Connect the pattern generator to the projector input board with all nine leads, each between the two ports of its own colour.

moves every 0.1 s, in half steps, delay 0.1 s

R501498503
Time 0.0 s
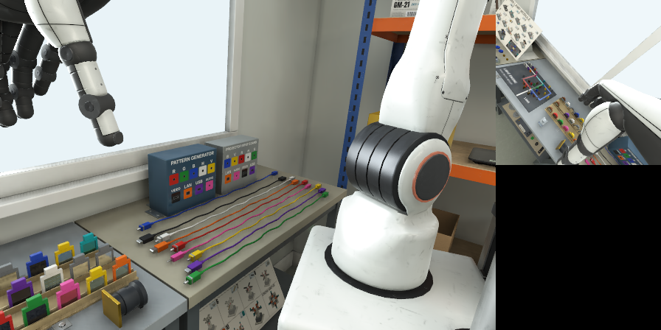C517 R444517337501600501406500534136t521485675i530648677m506649678r482650673l460647646e570444374

Ri499500500m500498500
Ri497500500m500473498r500485502l500497502
R502500501i494500500m501437479r501441491l502469509
Ri493500499m502423446r502416458l509424494
Rm503444439r503429424l511413454
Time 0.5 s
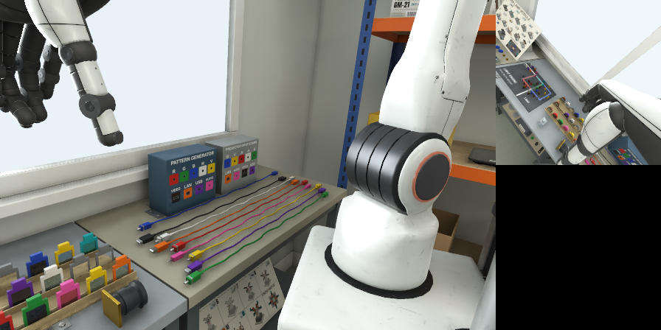C517 R444517337501600501406501535119t521485675i525648677m506601667r483608670l461627654e570444374

Rm502477456r501467433l506445432
Rm501495483r501494465l502484452
Rm500498491r501500492l499503479
Ri499501500m500500494r501501498l501501494
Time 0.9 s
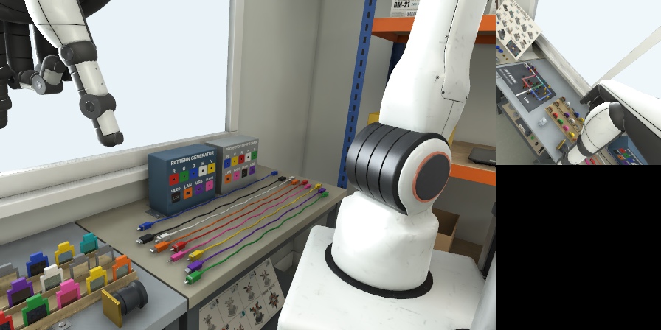C517 R444517337501600501406500535097t521484675i522643678m509562612r485557596l469554591e570444374

R504500510500504500500t500506501i499496500m500500495l501501495
R511504526499508502500t500511501i500490500
R519508547499516502500t500513501i500488500
R529512566497524503500t500513500i500489500
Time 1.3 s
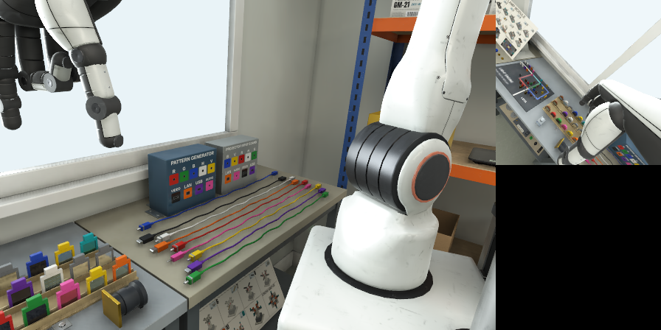C517 R446518341500600500408500539085t522493676i521635678m509562606r486557594l470555585e572445375

R535516582497530503500t500512500i500488500
R541516593499534502500t500513500i500488500
R542518600499538502500t500513500i500489500
R542520600499538502500t500512500i500488500
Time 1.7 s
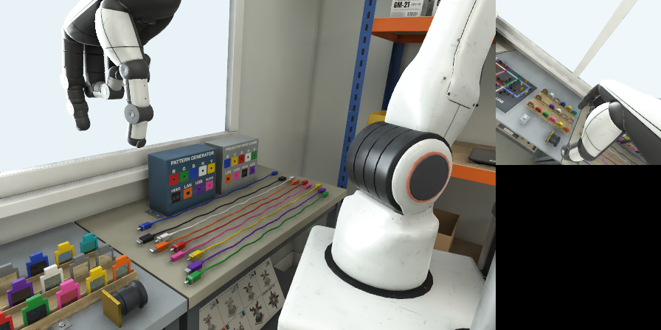C517 R454522362497600497422499563058t522511677i521619678m509562606r486557594l470555585e585448376

R542520600501538503500t500511500i500488500
R542520600501538503500t500510500i500488500
R544520601501538503500t500510500i500488500
R543520603501538503500t500509500i500488500
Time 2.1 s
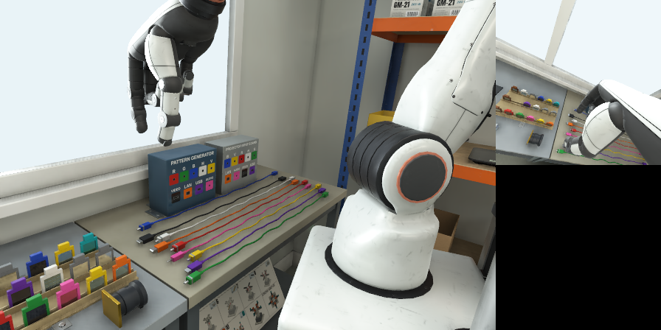C517 R462526381494600496440499580040t522522677i522606678m509562606r486557594l470555585e592451373

R542520602501538503500t500510500i500487500
R542520600501540503500t500510500i500487500
R541518600502540501500t500511500i501489500
R542520600502538501500t499511500i500493500
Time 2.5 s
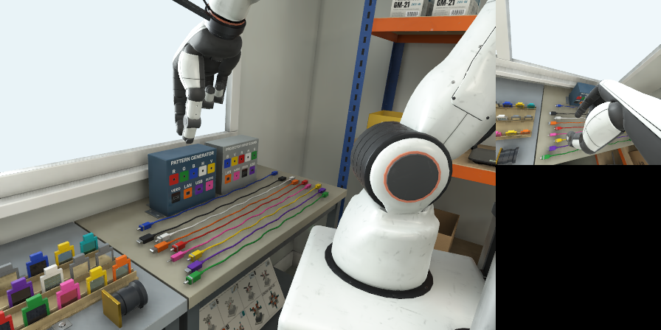C517 R472530403490599497465500594020t522534677i522590679m509562605r486557594l470555585e596453364

R542520600501538503500t500511500
R542520600501538503500t500504499i500493498m500500499r500500499
R538518594502536501500t502520494i504478492m500500496r500500496l500501497
R535516582502532501500t500502500i500501500m500500501r500499500l501500500
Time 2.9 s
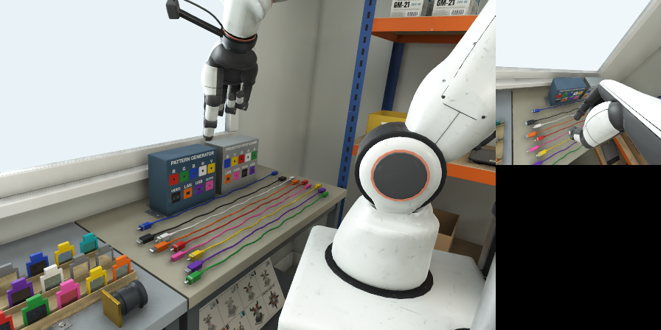C517 R482535427487599498496502600000t522548675i523577676m509562604r486557593l470556584e589451353

R526512563502524501500t501510498i501494498m500500499r500500499l501500499
R519508543503518499500t500507498i500496499m500500495r500500496l501501496
R510504524503510499500t499498501i499504501m500500501r500500501l500500501
R502500510t499492503i498511503m500500503
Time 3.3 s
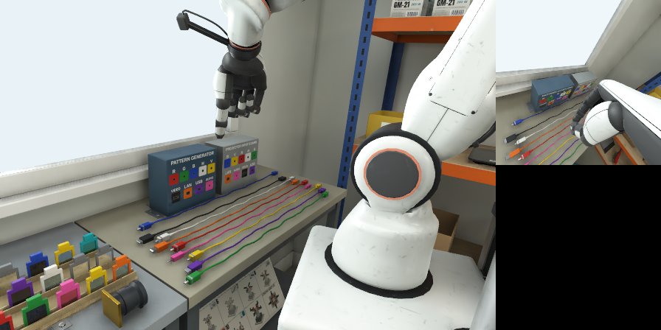C517 R486537436486599499509502600000t522556674i524574675m509562601r486557590l470556581e584449352

Rm500500503r500500503l500500503
Rt500496501m500500501r500500501l500500501
hold
B499497497
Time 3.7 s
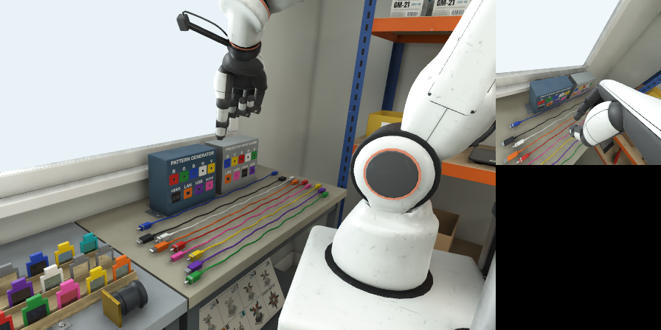C517 R486537437486599500509501600004t521548677i522584678m509562605r486557594l470556584e583449352

B495488491
B490475482
B486464473
B482455466
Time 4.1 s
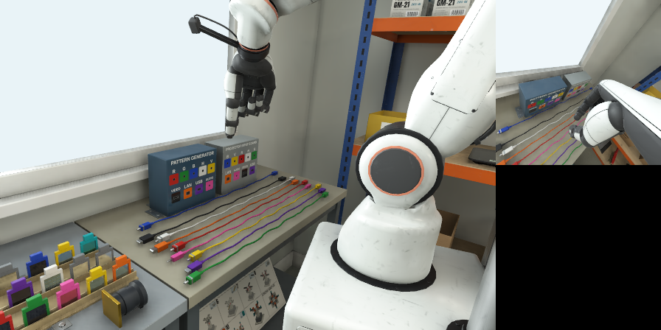C517 R494537446487599501514501599004t522548676i522584678m509562606r486557594l469555585e587449356

B479448461
B477444458
B476443457
B476445457
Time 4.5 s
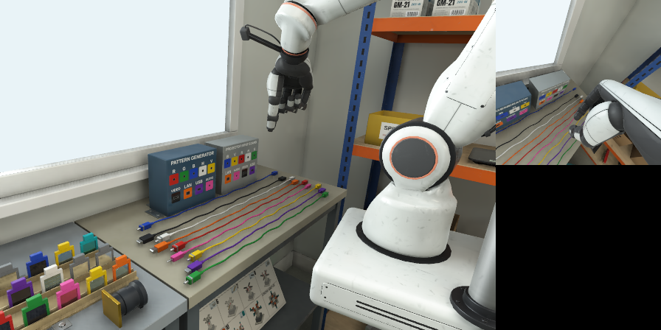C517 R522537473486599502525501597004t522548676i522584678m509562606r486557594l469555585e602449371

B478448460
B481455465
B485463471
B490474480
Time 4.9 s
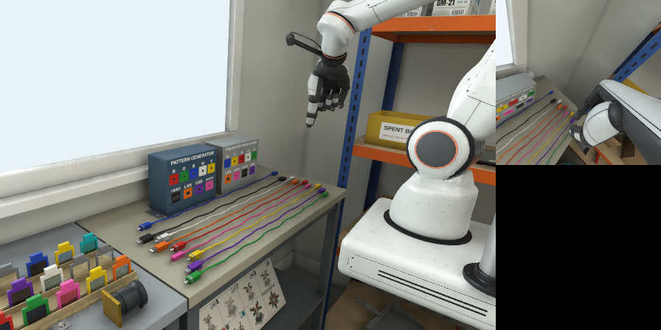C517 R553537495486599504536502593004t522548676i522584678m509562606r486557594l469555585e620449385

R496500498 B495486489
hold
hold
hold
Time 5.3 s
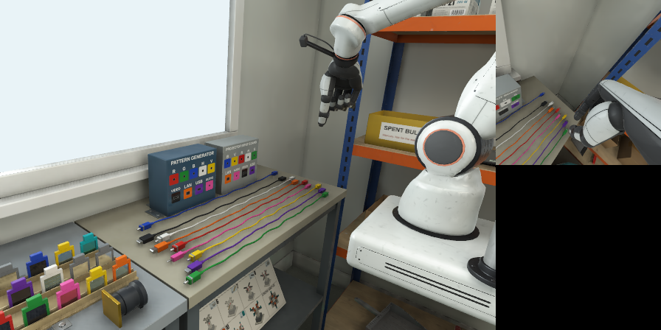C517 R560537499486599504539502592004t522548676i522584678m509562606r486557594l469555585e627449389

hold
hold
E507500
E528498
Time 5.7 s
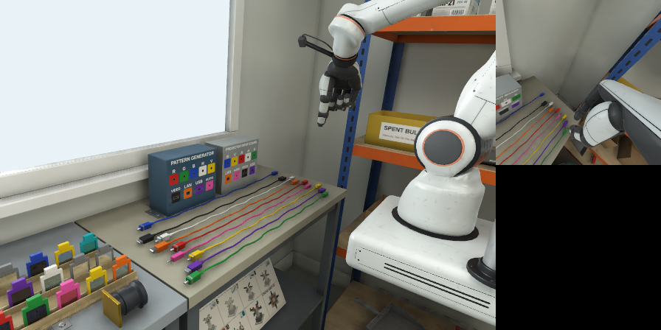C517 R560537499487599504539501592004t522548676i522584678m509562606r486557594l469555585e626449389

E560496
E592494
E613492
E617492
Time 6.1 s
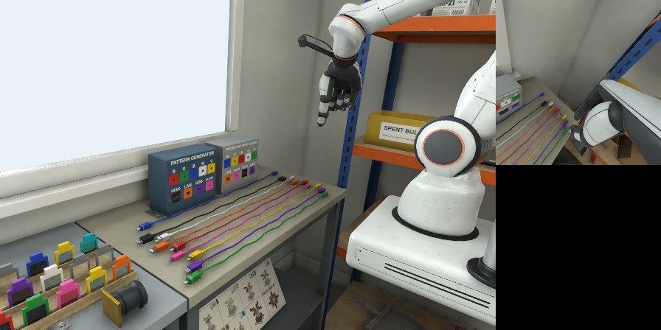C517 R560537499487599504539501592004t522548676i522584678m509562606r486557594l469555585e627449389

E603493
E573495
hold
hold
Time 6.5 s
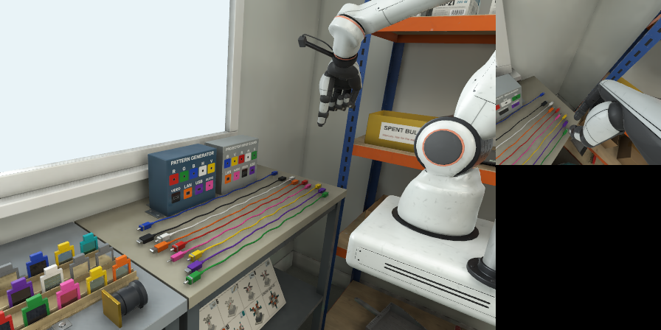C517 R560537499487599504539501592004t522548676i522584678m509562606r486557594l469555585e627449389

hold
hold
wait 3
R486504500
R466508499500498500500
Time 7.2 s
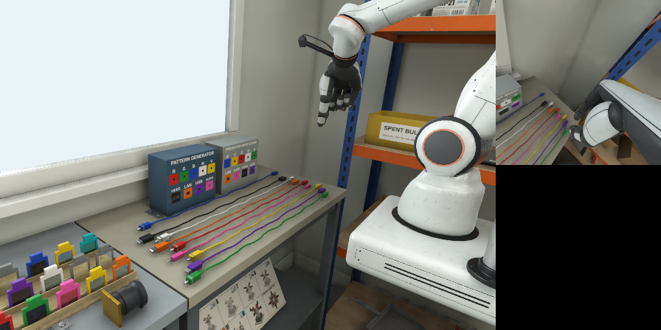C517 R560537499487599504539501592004t522548676i522584678m509562606r486557594l469555585e627449389

R443516498
R425522496500496500500
R411526493500494500500
R403528490499494501500
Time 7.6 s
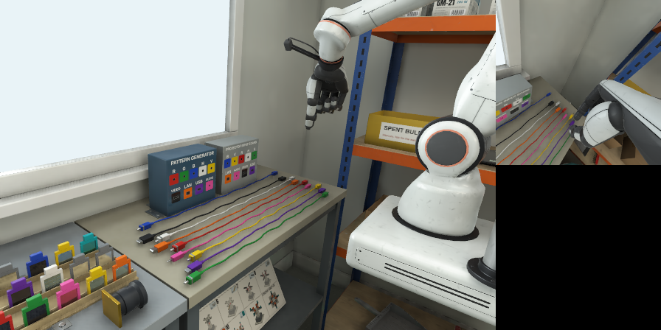C517 R548541499487599504537501593004t522548676i522584678m509562606r486557594l469555585e622446398

R399532482500490503500
R400534475500488503500
R405534468500486503500
R407536461500482503500
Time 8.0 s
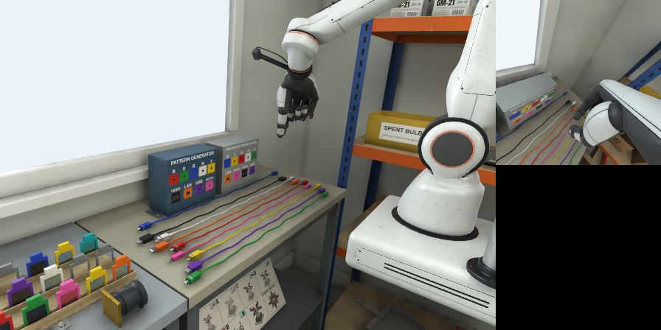C517 R526548495488599504532500595004t522548676i522584678m509562606r486557594l469555585e610443410

R410538456500478503500
R415538450497478503500
R419540442497476503500
R423540438500472503500
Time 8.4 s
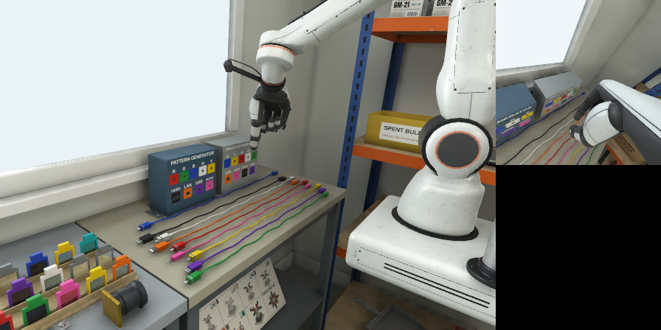C517 R506556485488599502518501598004t522548676i522584678m509562606r486557594l469555585e598444415

R429540432500470503500
R433540428498470504500
R436540426497468503500
R438540424497466503500
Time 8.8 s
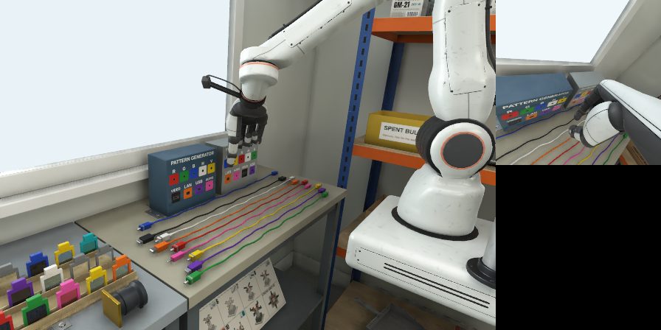C517 R490566470487599499496500600004t522548676i522584678m509562606r486557594l469555585e588445416

R439540423499464501500
R443538424499464501500
R449536425498462504500
R454534428498462504500
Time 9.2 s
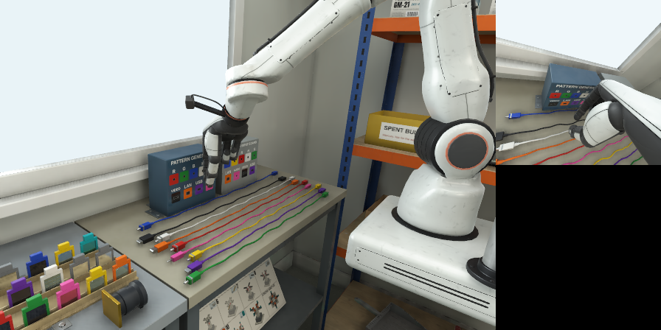C517 R474576451489599495467501595004t522548676i522584678m509562606r486557594l469555585e577448415

R458532432499462501500
R461530435499462501500
R465528437497462503500
R471524440497462503500
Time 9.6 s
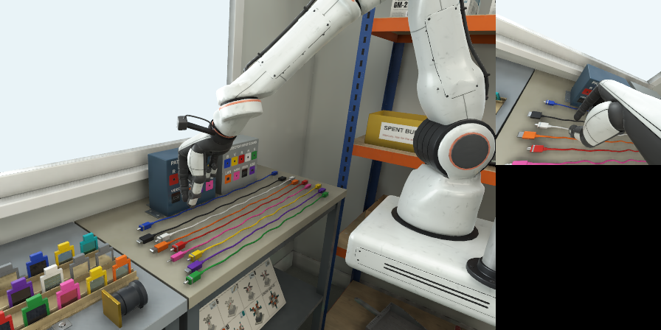C517 R466583437490599493445501583004t522548676i522584678m509562606r486557594l469555585e572450414

R476520448499466501500
R482516457499472501500
R488510470497480503500
R492504483498486504500
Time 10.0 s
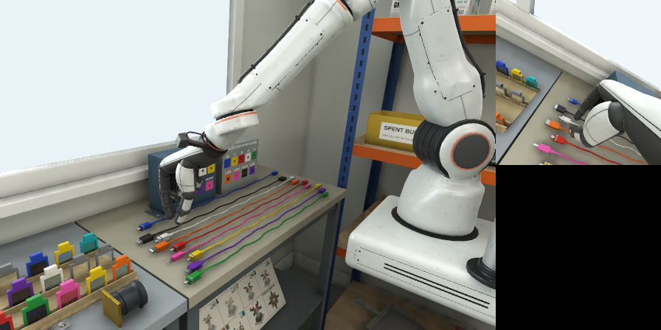C517 R460589425493599490426502567004t522548676i522584678m509562606r486557594l469555585e567452412

R497500494
R501498499
hold
R501496501500500500500
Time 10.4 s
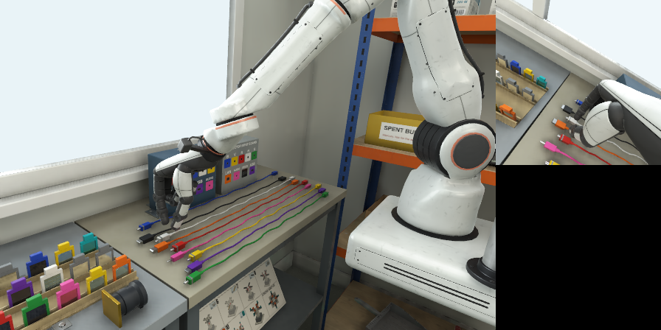C517 R459590422492599489422501562004t522548676i522584678m509562606r486557594l469555585e566453412

R501498501
hold
hold
hold
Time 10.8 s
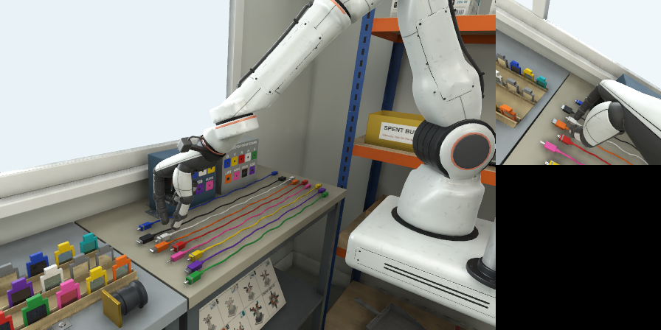C517 R459590423492599489422501562004t522548676i522584678m509562606r486557594l469555585e566453412

R504496502
hold
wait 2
R497502491t500501500
R493510484t500507498i501495498m500500498r500501499l501500499
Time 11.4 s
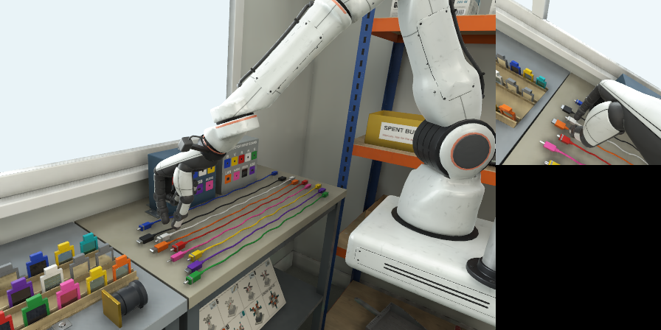C517 R459590423492599489422501562004t522548676i522584678m509562606r486557594l469555585e567452412

R488516478t500502500i500499500m500499500r500501500l501500500
R487520474t500504499i500497499m500500499
R491518481t501510497i501490497m500500497r500500497l500501497
R497516491t502520493i503481493m500499495r500500496l501500496
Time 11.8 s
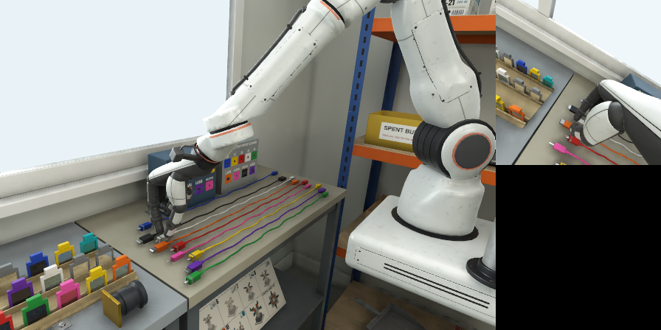C517 R456594417493599489422501562000t522552676i523581677m509562605r486558594l470556584e562455411

Rt502519493i503482493m500500495r500500496l501501496
Rt499493502i498508502m500500503r500500503l500499503
Rt499494502i499507503m500500502r500500501l500500501
Rt499492502i499508503m500500505r500500504l500499503
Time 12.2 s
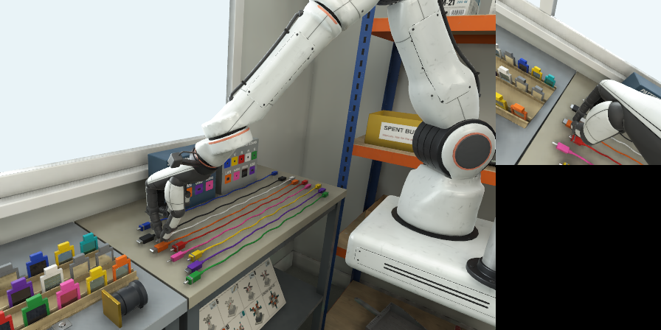C517 R456596417492599489422501562000t522557674i523577676m509562603r486557592l470556583e560456410

Rt500499500i500502500m500500501r500500501
Rt502512496i502490496m500500498r499501498l500500499
Rt500502500i500498500m499500500r499500500l500500501
Rt501508498i501493498m500500498r500500498l500501498
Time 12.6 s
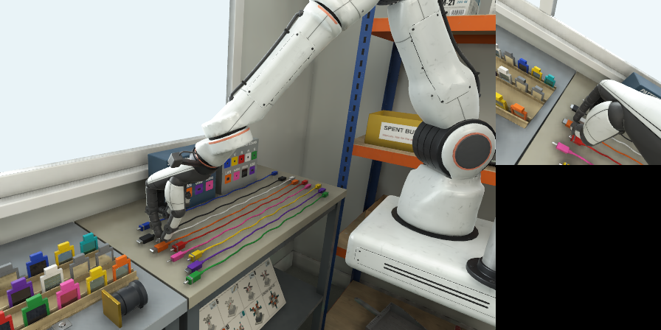C517 R456596417492599489422501562000t522558674i524576676m509562603r486558592l470556583e561456410

Ri501494498m500500495r500500496l501501496
Rt501514495i502486494m501500495l501501496
Rt501512496i502488496m500500495r500500496l501501496
Rt500504499i500496499m500500496r500501496l501501497
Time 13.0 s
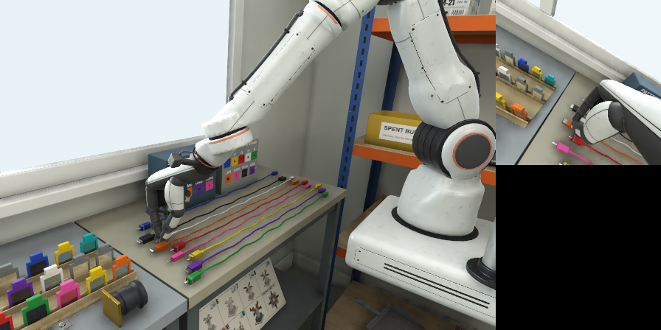C517 R456596417492599489422501562000t522559674i524575675m509562599r486557588l470557580e561456410

Rt500496501i500504502m500500496r500501496l501501497
Rt500491502i499509503m500500508r500500507l500498507
Rt500492502r500499509l501498508
Ri499505501l500499507
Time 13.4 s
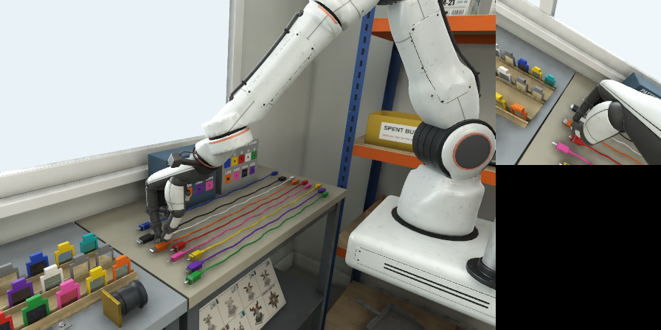C517 R456596417492599489422501562000t522553675i523581678m509562600r486557589l470556581e561456410

Rl500500502
R501500499
R500504500t500501500
R501508501
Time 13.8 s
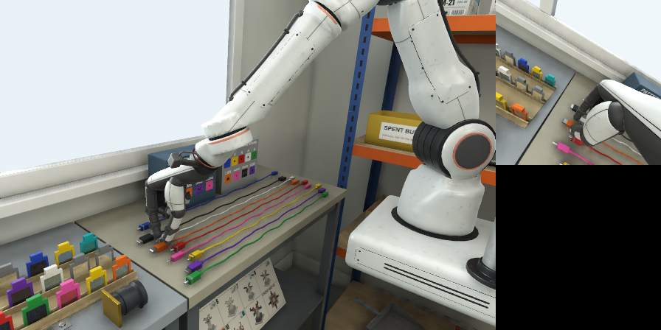C517 R456596417492599489422501562002t522550676i523583678m509562605r486557594l470555585e560456410

R501508501
R503504500
R503502500
R503502500
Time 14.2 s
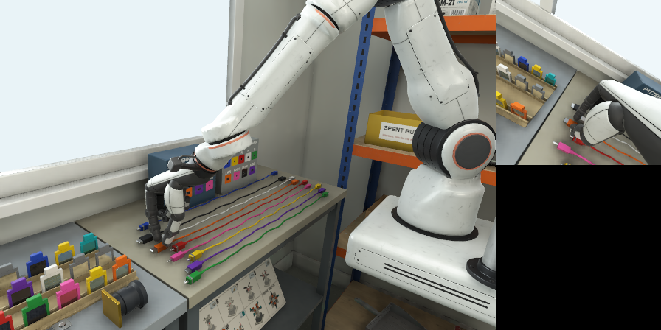C517 R456598417492599489422501562001t522551676i523583678m509562605r486557594l470555585e559457410

R503502500
R503502500
hold
hold
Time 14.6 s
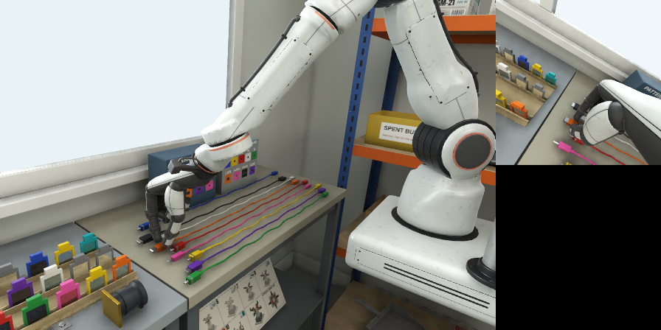C517 R456599417492599489422501562001t522551676i523583678m509562605r486557594l470555585e559457410

R501498501
hold
Rt500496500i499504500
R503498500t500495500i499505500
R504500499
hold
R504502499
